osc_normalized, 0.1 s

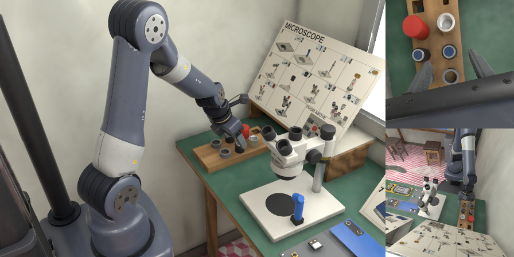R 498 154 82, 43 6 -90, 15 -99 0, 68. Base. Camera -2 -611 766, 34 75 -57, 89 -45 -6

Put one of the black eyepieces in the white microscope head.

[0.018, 0.002, -0.046, 0.000, 0.000, 0.000, 0.17, 0.000, 0.000, 0.000]
